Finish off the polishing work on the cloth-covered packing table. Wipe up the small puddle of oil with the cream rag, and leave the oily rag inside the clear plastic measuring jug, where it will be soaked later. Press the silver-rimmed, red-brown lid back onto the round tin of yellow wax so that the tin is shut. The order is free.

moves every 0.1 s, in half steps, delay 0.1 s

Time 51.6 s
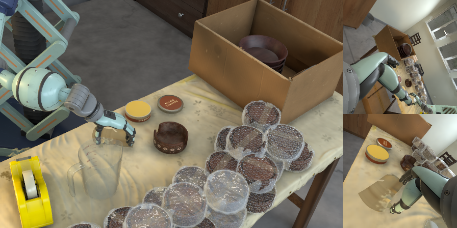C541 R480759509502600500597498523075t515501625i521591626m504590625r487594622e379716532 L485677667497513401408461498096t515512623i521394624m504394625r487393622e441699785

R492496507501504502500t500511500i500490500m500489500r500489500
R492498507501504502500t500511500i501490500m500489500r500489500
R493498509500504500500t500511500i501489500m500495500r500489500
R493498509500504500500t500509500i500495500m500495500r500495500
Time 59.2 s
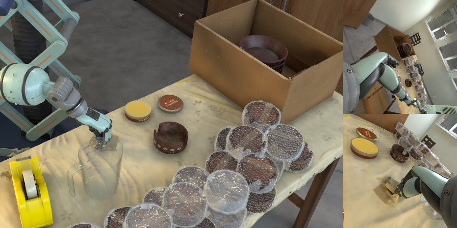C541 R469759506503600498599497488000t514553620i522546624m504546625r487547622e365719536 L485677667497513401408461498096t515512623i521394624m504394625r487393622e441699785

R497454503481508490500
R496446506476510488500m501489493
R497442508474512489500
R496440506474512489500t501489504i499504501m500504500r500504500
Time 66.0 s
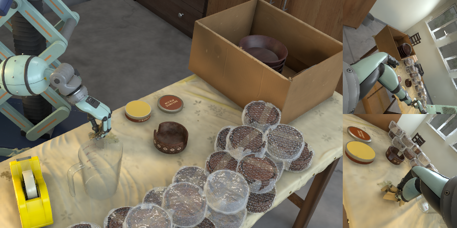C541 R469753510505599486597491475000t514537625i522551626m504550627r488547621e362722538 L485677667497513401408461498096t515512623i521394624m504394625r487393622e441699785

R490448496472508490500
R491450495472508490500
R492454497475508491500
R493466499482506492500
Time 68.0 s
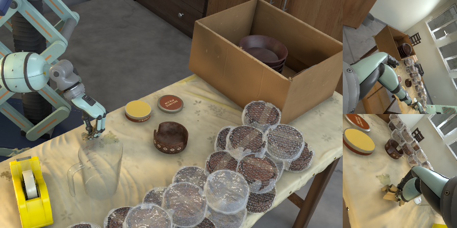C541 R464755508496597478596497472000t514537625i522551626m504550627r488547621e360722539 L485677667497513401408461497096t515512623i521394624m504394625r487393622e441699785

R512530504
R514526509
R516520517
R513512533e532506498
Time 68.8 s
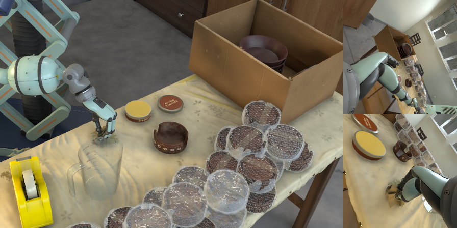C541 R471762516496598479596498472000t514537625i522550626m504550627r488547621e365725540 L485677668497513401408461498096t515512623i521394624m504394625r487393622e441699785

R507502465
R510500477
R514500503
R516500528
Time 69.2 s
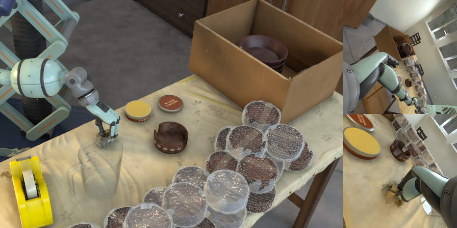C541 R474763512496598479596498472000t514537625i522550626m504550627r488547621e368723538 L485677667497513401408461498096t515512623i521394624m504394625r487393622e441699785

R516500541
R517500526
R516500498
R514500471
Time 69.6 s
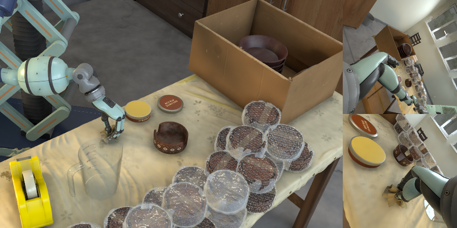C541 R478763517496598479596498472000t514537625i522550626m504550627r488547621e372725539 L485677668497513401408461497096t515512623i521394624m504394625r487393622e441699785

R514500460
R516500487
R518500523
R522500528
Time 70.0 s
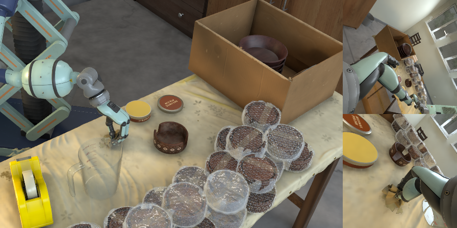C541 R482762513496598479596498472000t514537625i522550626m504550627r488547621e377724538 L485677667497513401408461497096t515512623i521394624m504394625r487393622e441699785

R524500512
R524498484
R520494464499500498500
R510476460493502494500
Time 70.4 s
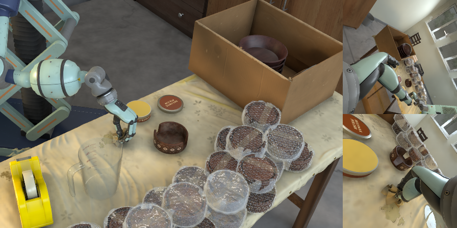C541 R488762513496598479596498472000t514537625i522550626m504550627r488547621e382725538 L485677668497513401408461497096t515512623i521394624m504394625r487393622e441699785

R498456464488502487500
R493444471485502484500
R489440472484504483500
R490438474484504483500
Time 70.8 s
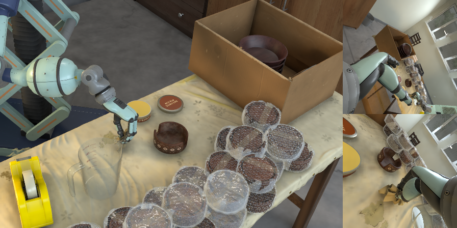C541 R489753506504596471595487471000t514537625i522550626m504550627r488547621e381722537 L485677667497513401408461498096t515512623i521394624m504394625r487393622e441699785

R492440475485504484500
R493446477486502486500
R493458481489502489500
R494474490493502494500
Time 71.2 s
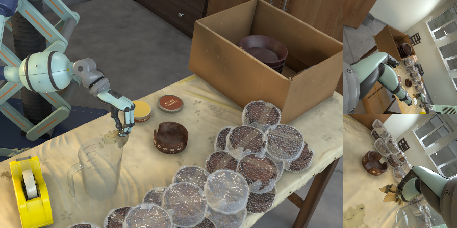C541 R488741500513591461592474471000t514537625i522551626m504550627r488547621e377721536 L485677667497513401408461498096t515512623i521394624m504394625r487393622e441699785

hold
hold
hold
hold
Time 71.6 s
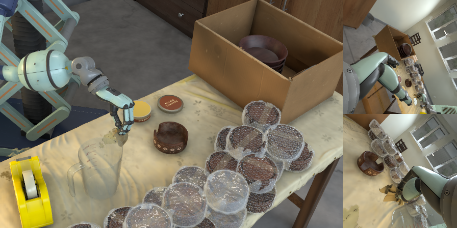C541 R488739499514590459592472471000t514537625i522551626m504550627r488547621e377721536 L485677667497513401408461498096t515512623i521394624m504394625r487393622e441699785

hold
R495480498499500503500
R496458495498502505500
R495434493499504509500
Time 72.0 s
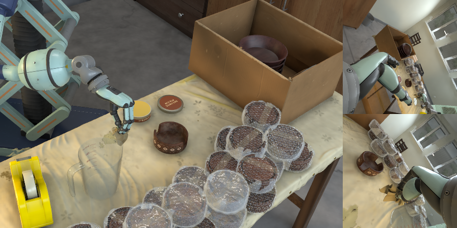C541 R488736499513590458592473471000t514537625i522551626m504550627r488547621e377720535 L485677667497513401408461498096t515512623i521394624m504394625r487393622e441699785

R494420491498506512500
R490406480497506514500
R483404468499508518500
R475424450499508518500
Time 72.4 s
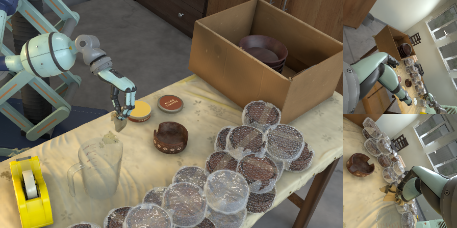C541 R487719495503590456593482468000t514537625i522551626m504550627r488547621e382710529 L485677667497513401408461497096t515512623i521394624m504394625r487393622e441699785

R467452434497508519500
R462478422496506517500
R461492419497506514500
R460504421499506513500
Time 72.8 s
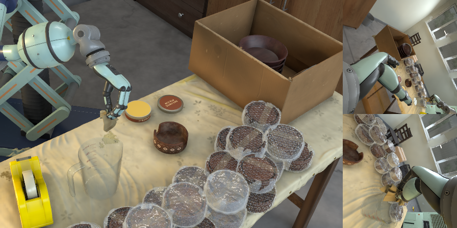C541 R480710481489588455593493463000t514537625i522550626m504550627r488547621e385697524 L485677667497513401408461498096t515512623i521394624m504394625r487393622e441699785

R462510427498506512500
R470524447501504508500
R478538468505502502500
R484550487507502497500
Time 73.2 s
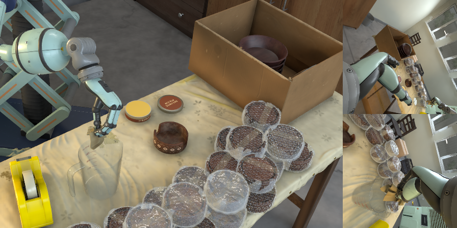C541 R475713467481588456592500460000t514537625i522550626m504550627r488547621e385693523 L485677667497513401408461498096t515512623i521394624m504394625r487393622e441699785

R488554498507500497500
R492554501507500497500
R493556503509500494500
R492562501510500494500
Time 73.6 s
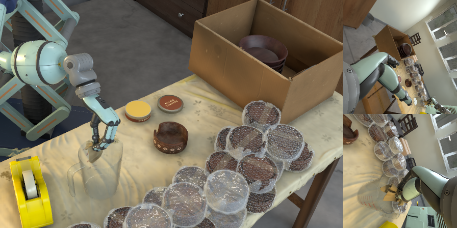C541 R474725466482591461592501460000t514537625i522550626m504550627r488547621e385698525 L485677667497513401408461498096t515512623i521394624m504394625r487393622e441699785

R492566501511500496500
R494554500509500496500
R494540502506500498500
R494520502504500499500
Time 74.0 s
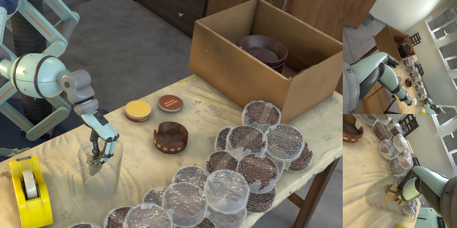C541 R474737466485594468592500460000t514537625i522550626m504550627r488547621e384704527 L485677667497513401408461497096t515512623i521394624m504394625r487393622e441699785

hold
hold
hold
hold
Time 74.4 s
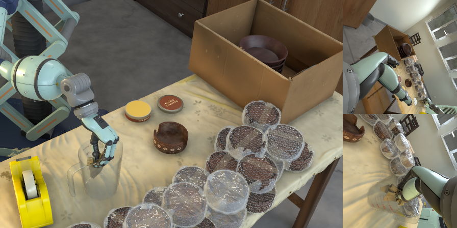C541 R474739466486594469592501460000t514537625i522550626m504550627r488547621e385705527 L485677667497513401408461498096t515512623i521394624m504394625r487393622e441699785

hold
Rt506541478
Rt505532485i498482492m501491494r499503501
Rt502513495i499498497m500502497r500508500
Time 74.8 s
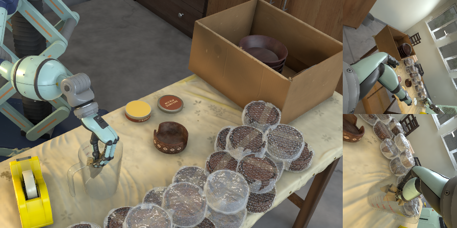C541 R474739466486594469592501460000t514537625i522550626m504550627r488547621e385705527 L485677667497513401408461498096t515512623i521394624m504394625r487393622e441699785

Rt501498499i500509499m500510498r500509500
Rt501495500i501511500m501510499r501508500
Rt502493501i501510500m501509500r500508500
Rt501495501i500505500m501504500
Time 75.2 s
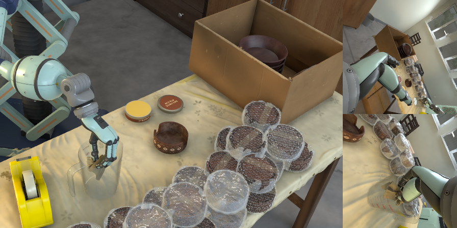C541 R474739466486594469592501460010t515535624i521560625m504560625r488557622e385705527 L485677667497513401408461498096t515512623i521394624m504394625r487393622e441699785

Rt500499500i500500499m500501500
Ri500498500m500499500
hold
Rm500499500
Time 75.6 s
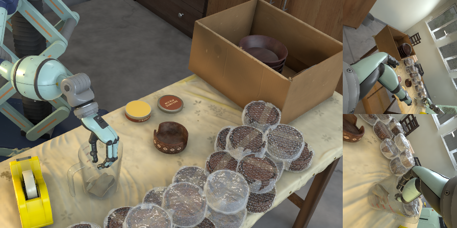C541 R474739466486594469592501460014t515533624i521561625m504562625r488561621e385705527 L485677667497513401408461498096t515512623i521394624m504394625r487393622e441699785

hold
hold
R493480503t500496500i500504500m500504500r500504500
R493454503t500492500i500508500m500507500r500508500
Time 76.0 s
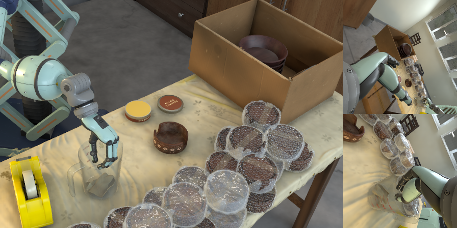C541 R474738466486594469592501460014t515533624i521561625m504561625r488561621e385705527 L485677667497513401408461498096t515512623i521394624m504394625r487393622e441699785

R493426503t500489500i500511500m500510500r500511500
R494412507t500488500i500511500m500511500r500511500
R503412525504496494500t500488500i500511500m500512500r500511500
R514424546506492489500t500488500i500511500m500512500r500511500
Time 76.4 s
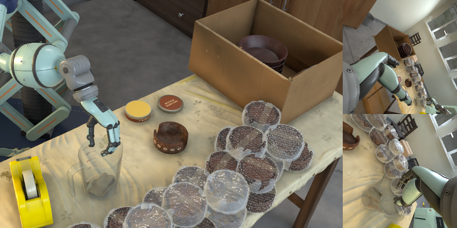C541 R475722467487594469592500460037t515521624i521573625m504573625r488574621e385699525 L485677667497513401408461498096t515512623i521394624m504394625r487393622e441699785

R525462572509488486500t500488500i500512500m500512500r500511500
R535496587512484482500t500488500i500512500m500511500r500512500
R540516594514482481500t500488500i500511500m500511500r500512500
R540518594514484481500t500489500i500511500m500511500r500511500e517536515
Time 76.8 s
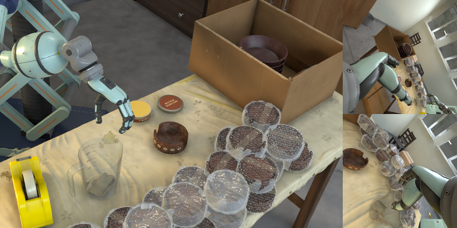C541 R482716482500597475595492469066t515507624i521587625m504587625r488588622e386701526 L485677667497513401408461498096t515512623i521394624m504394625r487393622e441699785

R541520596513484480500t500489500i500511500m500511500r500511500
R540520594513484480500t500489499m500511500r500509500
R540518594513482480500t500490499i500509499m500510500r500508500
R539518592513482480500m500507500r500507500
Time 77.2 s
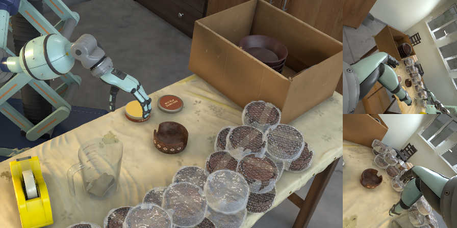C541 R493720502517597485596480480093t515493624i521600625m504601625r487601622e386710529 L485677667497513401408461497096t515512623i521394624m504394625r487393622e441700785

R540520594514482481500
R542520593512484482500
R540522589512484482500
R541526591511484485500
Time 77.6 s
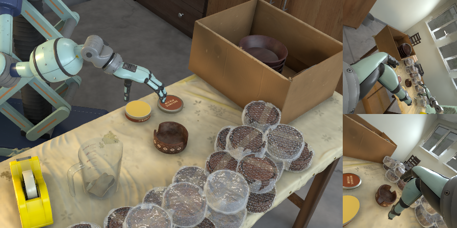C541 R503724523531595496594469489096t515488623i522605624m504606625r487607622e389719535 L485677667497513401408461497096t515512623i521394624m504394625r487393622e441700785

R540532589510486492500
R539540588506488500500
R538548584503490507500
R538554579502494514500
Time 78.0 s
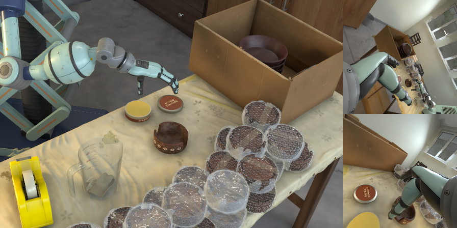C541 R513732542534594505594466497096t515488623i522605624m504606625r487607622e395727541 L485677667497513401408461497096t515512623i521394624m504394625r487393622e441700785

R537560576498496522500
R535564570494496528500
R531564561493498531500
R526558550493500531500
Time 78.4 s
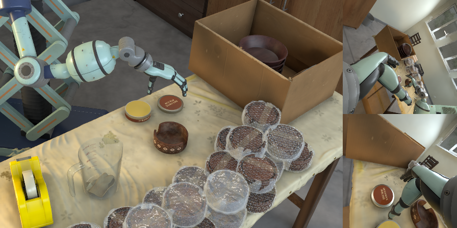C541 R521746557516599504599484501096t515488623i522605624m504606625r487607622e408729548 L485677667497513401408461497096t515512623i521394624m504394625r487393622e441700785

R519546537494500524500
R510530526495500515500
R503514514497500508500
hold
